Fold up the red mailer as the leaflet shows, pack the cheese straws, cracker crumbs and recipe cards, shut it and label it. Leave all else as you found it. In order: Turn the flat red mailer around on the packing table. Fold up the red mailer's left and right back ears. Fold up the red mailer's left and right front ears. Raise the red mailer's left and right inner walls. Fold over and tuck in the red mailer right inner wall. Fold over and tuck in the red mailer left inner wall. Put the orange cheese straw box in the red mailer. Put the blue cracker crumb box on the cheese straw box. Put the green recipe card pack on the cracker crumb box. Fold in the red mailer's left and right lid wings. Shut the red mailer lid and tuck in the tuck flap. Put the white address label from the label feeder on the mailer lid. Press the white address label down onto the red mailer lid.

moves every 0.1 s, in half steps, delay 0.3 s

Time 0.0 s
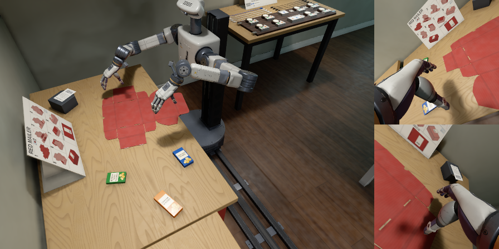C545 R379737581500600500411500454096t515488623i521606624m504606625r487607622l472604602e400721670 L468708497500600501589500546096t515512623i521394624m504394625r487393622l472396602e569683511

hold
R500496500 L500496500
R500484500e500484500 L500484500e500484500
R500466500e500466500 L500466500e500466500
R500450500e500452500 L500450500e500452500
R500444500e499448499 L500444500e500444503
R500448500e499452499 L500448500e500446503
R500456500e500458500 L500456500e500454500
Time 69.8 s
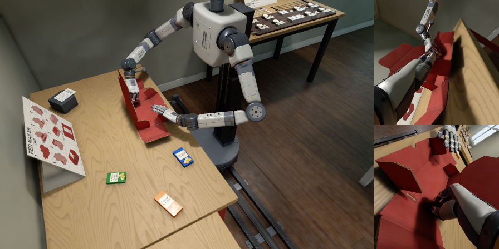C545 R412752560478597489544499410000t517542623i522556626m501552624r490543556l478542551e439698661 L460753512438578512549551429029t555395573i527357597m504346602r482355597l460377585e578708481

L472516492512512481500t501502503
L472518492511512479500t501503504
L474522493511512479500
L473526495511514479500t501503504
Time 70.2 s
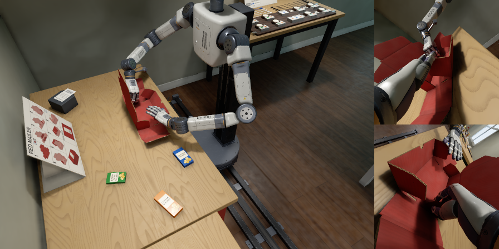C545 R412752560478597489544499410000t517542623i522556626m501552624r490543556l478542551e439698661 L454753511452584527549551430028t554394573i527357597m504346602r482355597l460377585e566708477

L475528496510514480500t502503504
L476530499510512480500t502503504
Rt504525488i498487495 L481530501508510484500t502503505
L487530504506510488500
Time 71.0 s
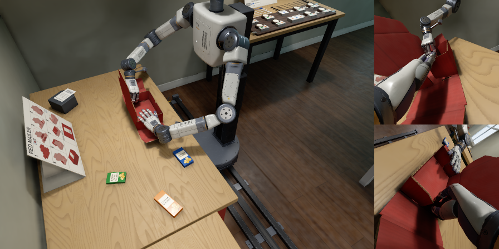C545 R412752560479597489544499410000t517543623i522556626m501552624r490543556l478542551e439698661 L446758510479585548550552430028t553395574i527357597m504346602r482355597l460377585e542709480

Lt507505504
Lt508505503l499502502
hold
Lt508506504l498502502
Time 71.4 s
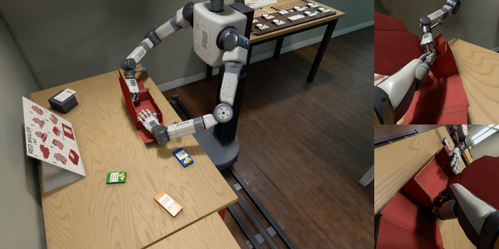C545 R412752560478597489544499410000t517543623i522556626m501552624r490543556l478542551e439698660 L445759511481585549550552430028t551395575i527357597m504346602r482355597l461376584e540709481

Lt509506504
Lt508506504
hold
Rt503524488m504487493 Lt507506504
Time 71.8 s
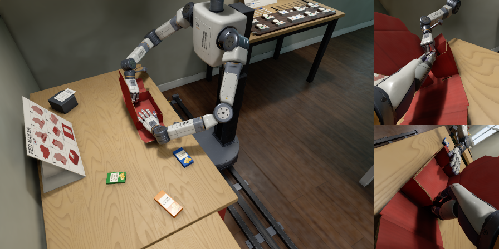C545 R412752560479597489544499410000t517543623i522556626m501552624r490543556l478542551e439698660 L445759511481585549550552430028t553395574i527357597m504346602r482355597l461377585e540709481

R496510503t501512495i500493497m503494497 Lt506505505
R498506504t500499500i500501500m500500501 Lt509506505
R498500504505502496500t500498500i500503500m499502500
R501496503t500496500i500505500m498504500 Lt506505504
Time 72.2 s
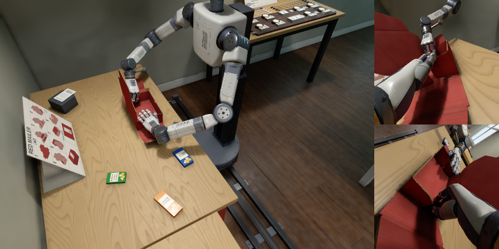C545 R412752560478597489544499410000t517543623i522556626m501552624r490543556l478542551e439698660 L445759511481585549550552430029t555396573i527357597m504346602r482355597l460377585e540709481

R501482503503500495500t500488501i499512500m499512500r500498502l500499502 Lt506505504
R503462504503500495500t499474500i500521499m501525500r500497504l500499503 Lt504506505
R505438507504502493500t499477501i500519500m503522501r500498506l501497504
R508416511506502489500t499485500i501512499l501499505e478462511 Lt505506505
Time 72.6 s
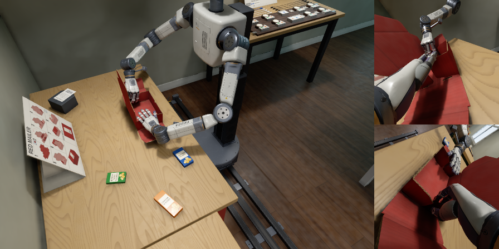C545 R412751561480598491544500410004t517539623i523560626m501555624r490543556l478542551e439698661 L445759511481585549550552430030t558396574i527357597m504346602r482355597l460377584e540709481

R507408526504502484500m504505500r500500503e480456521 Lt504504504l500502503
R502410544501500480500i501501500m503502500r500500502l500500503 Lt502503504
R494430567496500478500r500500502 Lt504504503
R485450585491500478500r500500502l500500502 Lt504505504l500502503
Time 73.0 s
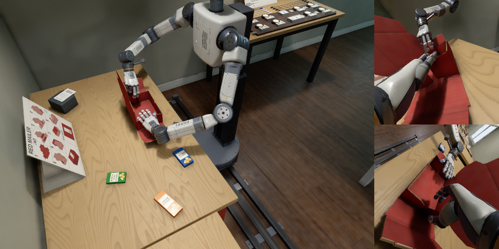C545 R414737563486599493543500410050t516515624i523580625m503579625r490540562l479539556e436693663 L445759511481585549550552430031t558398575i527357597m504346602r482355597l459377584e540709480

R477472596485500477500r500500502 Lt504505504l500502502
R468486601478498477500r500500502l501500501 Lt504504503
R460500599473498479500 Ll500504504
R457514592471500483500 Lt503503503l500504504
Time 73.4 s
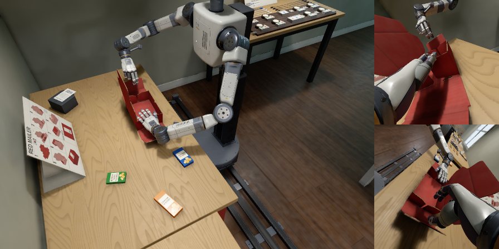C545 R414724578500599489542490410052t515514624i524581626m506580625r490540564l478539559e437686673 L445758511481585549550552430030t556397575i527357597m504346602r482355597l460376584e540709480

R463540571470500484500 Ll499502502
R476570542472500485500 Lt503502503
R489584512475500487500 Lt502502502
R497578494482500491500e508540475 Lt503503502l498501500
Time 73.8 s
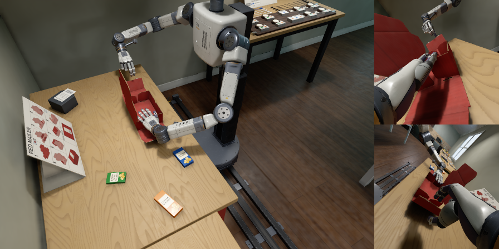C545 R407724597513595470540467414052t515514624i524581626m506580625r490540566l479539560e444684685 L445758511480585549549552430031t556397575i527357597m504346602r482355597l461378587e540709480

R509550469488500494500 Lt504503502l498501500
R525514439491500495500 Lt499501502
R533494423491500495500 Ll498501500
R534490421491500495500 Lt503503502l498501499
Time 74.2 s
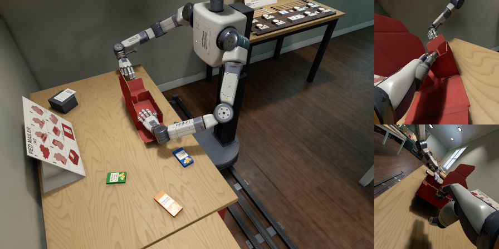C545 R406738599521587455537451421052t515514624i524581626m506580625r490540566l479539560e448692683 L445758511480585549549552430031t558398575i527357597m504346602r482355597l461378586e540709480

R531494428493500496500m501500500 Lt504503502l498500498
R530496430495500497500 Lt503502503l498499497
R529498432e495514475 Lt503502503l498499496
R528504433498500499500e495512475 Lt503503503l498499496
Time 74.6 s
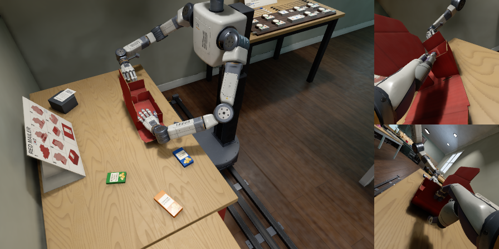C545 R412737585523583450535445425052t515514624i524581626m506580625r490540566l479539560e448698679 L445758511480585549549552430029t555396574i527357597m504346602r482355597l460377586e540709480

R524510440 Lt504504503l498499497
R523514447 Lt504504503l498499496
R515514463 Ll499499497
R507508481 Lt503503503l499499496
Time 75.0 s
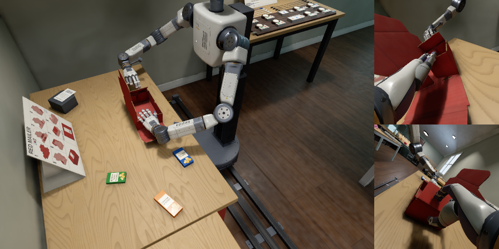C545 R418737571524582448535443426051t515514624i524580626m507580625r490540566l479539560e448701673 L445758511480585549549552430029t555395574i527357597m504346602r482355597l459375582e540709480

Lt504503504l499499496
Rm499501501 Ll498499496
Rm499502501 Lt504504504l499499496
Lt504505504l499500497
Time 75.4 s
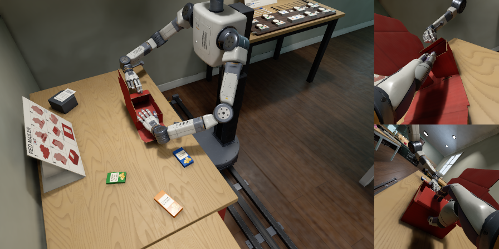C545 R421739565524582448535442426051t515514624i524580626m507579625r490540566l479539560e448703669 L445759511481585549549552430029t555396574i527357597m504346602r482355597l459373580e540709480

R497506496504500502500t500505500i500495499m500496500 Lt505505504l499500497
R501512489511500506500i500495500 Ll499500498
R504518484519500507500i500495500m500495500 Lt505504504l499500498
R502522488520500508500t499504500i500496500m500495500 Ll500500498
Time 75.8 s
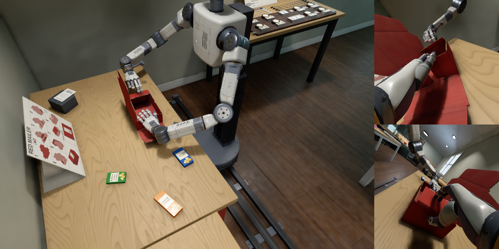C545 R421739566524582448535442426052t515514624i524580626m506581625r490540566l479539560e448703670 L445759511481585549550552430029t554396574i527357597m504346602r482355597l459372578e540709481

R498522495519500507500i500495500m500495500 Ll500500498
R498522499517500507500t500506499m500497499 Lt505504503l500500499
R497520501514500507500r500500499l500500499 Ll500501499
R497518501512500506500t501506499i499496499m500496499r500500498l500500498 L506520501l500501499
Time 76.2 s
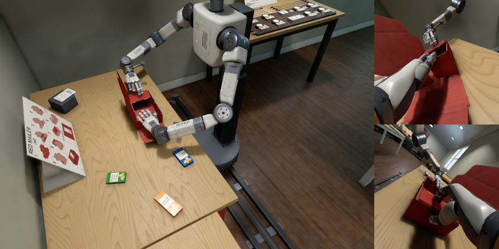C545 R422742564520588457537453420041t515519624i524574625m506576625r490540566l479539560e446702668 L445759511481585549550552430029t555396575i527357597m504346602r482355597l459372578e540709481

R498518499511500506500i499495499 L506518501l499501499
R498516499r500500498l500500498 L506516501l499501499
R498514499t500502500i500496500m500498500 L506516501l499500498
R495512504t500503500 L506514501l500500498e502496496
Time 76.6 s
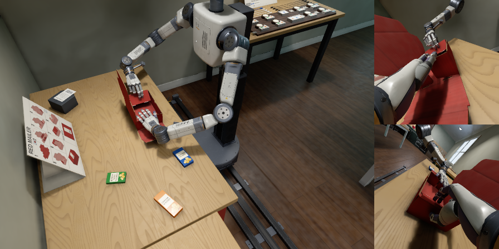C545 R422745565516593466539462416032t515524623i523571625m506572624r490540565l479539558e444700668 L445759511481585549550551430030t556396574i527357597m504346602r482355597l459372578e540709480

R494510508r500501499 L506512501l500500498
R496508507t500504500i500496499m500498500l501501499 Lt503503503l500500498
R498506504t500506499i500495499m500496500r500501498l501501498 Lt502503503l500500497
Rt500506499r500500497l501501498
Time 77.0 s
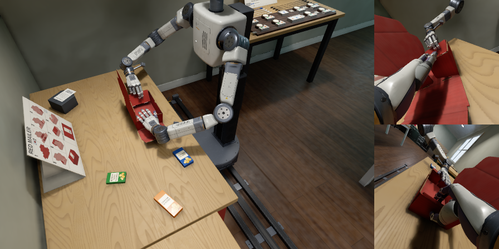C545 R421747565515593467540464416028t516526623i523569625m506570624r490540563l478539557e444700667 L445758511482585549550551430030t557397575i527357597m504346602r482355597l458373579e540709480

Rt500503500r500500497l500500498 L504514502l501500498
Rt500499501i499497500m500499500r500500497l500500498 Lt502503503l501503505
Rt500497501i500498500 Ll501504508
Rt500497500i500499500m500500499r500501500 Ll501505508
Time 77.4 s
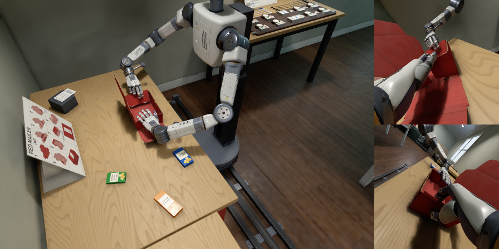C545 R421748566515593467540464416023t516530623i524568625m506568625r490541561l479540555e444700668 L446758511482585549550551430030t556396574i527357597m504346602r482355597l458373577e540708480

Rt500497500m500501500r500500502l500500502 Lt502503503l500501501
Rt500505499i499495499m500497499r500500503 Ll501502502
Rt501514496i499491498m500492498r500500501l500500501 Lt499501503l501501502
Rt501516495i499489497m500491497r500500499l500500499
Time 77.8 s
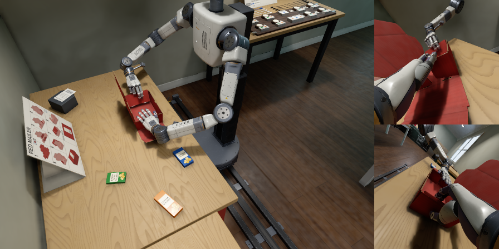C545 R421748566515593467540464416026t515528624i524569625m506569625r490542559l479540553e444700668 L445758511482585549550551430030t556397575i527357597m504346602r482355597l460376584e540708480

Rt501515495i499488497m499490497r500501498l500501498 Lt498501503
Rt501515495r500501497 Ll500502503
Rt502516495i499489498l500501498 L498502499500500500500
Rt502518494i498489497m500491497 Ll500503504
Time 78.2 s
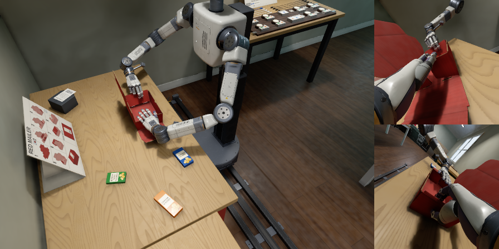C545 R421748566515593467540464416018t516533623i524565625m507566624r490542560l478540554e444700668 L445758511482585549550551430030t555396575i527357597m504346602r482355597l460376584e540708480

R498500499t502519493i498488496r499500498 L500504500l500504504
Rt502520493i498487496m500489496l501500499 Ll501505505
Ll500503503
Lt499500500l500500499
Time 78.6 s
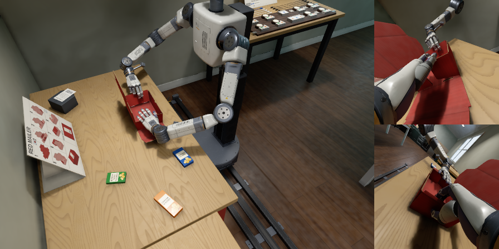C545 R421748566515593468540464416015t515534623i523564625m506564624r490543558l478541552e444700668 L445757511481585549549552430031t554397577i527357597m504346602r482355597l460377585e540708480

Lt498499500
Lt499499499l500498498
R501502498 Ll500498498
Lt498499499l500499500
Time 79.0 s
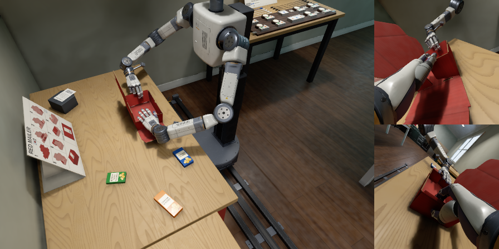C545 R421748566515593468540464416014t515534623i523563625m506564624r489543556l478541551e444700668 L445758511481585549549552430030t553397577i527357597m504346602r482355597l460380588e540708480

Ll500499499
R500506500 Lt499499499
R500508500
R500514500
R500518500503500499500
R500524500506500501500
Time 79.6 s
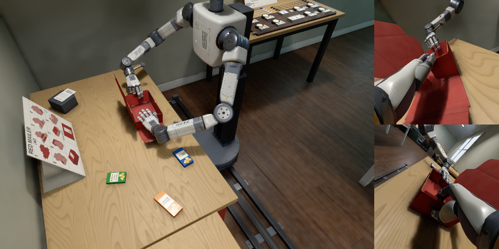C545 R421748566515593467540464416014t515534623i523563625m506563624r489543556l478541551e444700668 L445758511481585549549551430029t552395575i527357597m504346602r482355597l460377585e540708480

R500528500512500504500
R500530500516500504500
R500532500520500506500
R503534499524500506500
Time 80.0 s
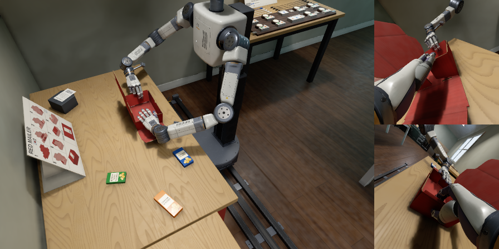C545 R421748566514594468540465415014t516534623i523563625m506563624r489543556l478541551e444700668 L446758511481585549550551430028t552395574i527357597m504346602r482355597l460377585e540708480

R503536499524500506500
R503536499523500503500
R502536501523500503500
R502536501523500503500 Ll500501501
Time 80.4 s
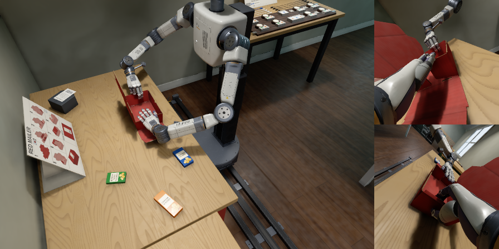C545 R421749566507597478542477412010t516536622i523561625m506561624r489543555l478542551e442698667 L446758511481585549550551430028t551395574i527357597m504346602r482355597l460377585e540708480

R503534499523500503500
R502534501521500502500l500501500
R502534501518502500500
R502532501513502500500
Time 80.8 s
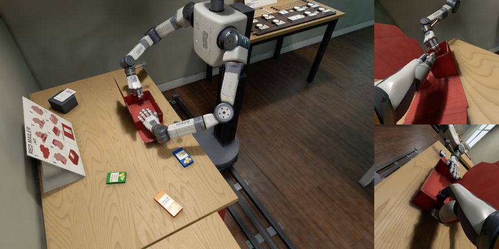C545 R420749566501600491543491410004t516538622i523557624m506557622r489543554l478541551e439695664 L446758511481585549549551430028t552395574i527357597m504346602r482355597l460377585e540708480

hold
hold
R501522503497498492500t501513495i499495498m500497499r500500501
R500512504490498488500t500506498i500498499m500499500
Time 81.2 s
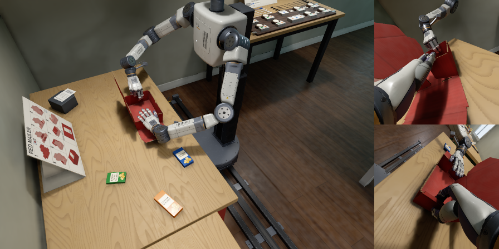C545 R420750566497600500542502409004t516538622i523557623m506557622r489543554l478542551e437694662 L446758511481585549549551430028t552395574i527357597m504346602r482355597l460378585e540708480

R500504504481500485500t500499500i500501500m500501500
R500498504473500483500t500498500i500503500m500503500 Ll499500500
R500494504469500482500t500496500i500505500m500505500r500500499
R498494504468502483500t500491501i500509501m500510502r500498503l501498502 Ll499500500
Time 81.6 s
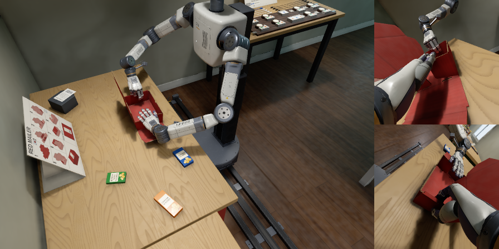C545 R421749566499600498543498410005t516537622i522557623m506557622r489543555l478542551e437694663 L446758511481585549549551430028t552395574i527357597m504346602r482355597l460378585e540708480

R497496501472502485500t500489501i501510501m500511502r500499504l500499503e519516515 Lt499500501
R497500501477500488500t500489501i501510501m500511502r500498507l500499504
R497502501486500493500t500495502i501507501m500506502r500500504l500499502
Rt500499501i501505501m500501501r500500502l501498504 Lt497500501l501500501
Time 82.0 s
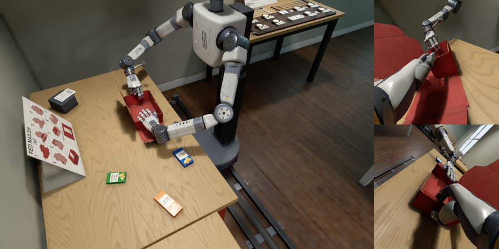C545 R421748566510597478542476412018t516531622i523564624m506564623r490543555l478542551e442698667 L445758511481585549549551430028t553395574i527357597m504346602r482355597l459377585e541708479

Rm500498500r500500502
Ri500498500l501499504
Ri499496500m500497500r500500502l501500502 Lt497500501l500501501
Ri499496500r500500502l501500502 Ll500501502
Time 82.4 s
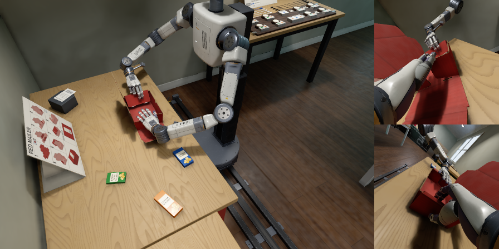C545 R421748566515593467540464416038t515522624i524575626m506574625r490542561l478540555e444700668 L445758511481585549549551430028t553395574i527357597m504346602r482355597l459376584e541708479

Rt499504500i500494500m500499500r500499503
Ri500499499m500501499
Rt500504500
Rt500504500m500501500 Ll500500499
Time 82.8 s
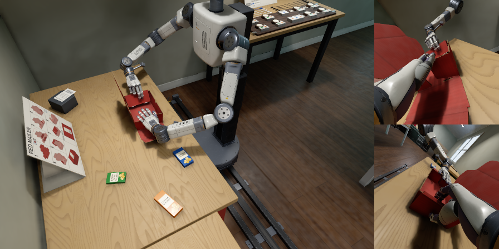C545 R421748566515593467540464416035t516523624i524573626m506573626r490541564l479539559e444700668 L445757511481585549549552430028t550395575i527357597m504346602r482355597l460376585e541708479

Lt499500500
Rt500503500i500501500 Ll500501500
Rt500501500 Lt500500501l500501501
Rt501508498i499496500m500496499r500500499l500500499
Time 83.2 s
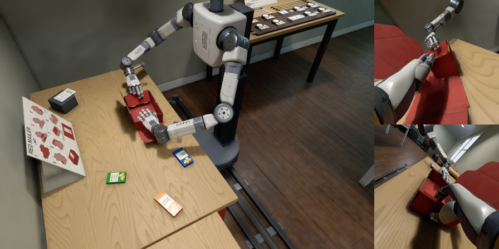C545 R421748566515593467540464416031t515527624i524573625m506574625r490540565l479539560e444700668 L445757511481585549549551430028t549395575i527357597m504346602r482355597l460377585e541708479

Rt502517495i499491499m500491498r500500497l500500497 Ll500499500
Rt502524491i499487497m500487496l501500497
Rm500490497r500500497 Ll500501501
Rt502522492i499491498m499492497r500500497l501501497
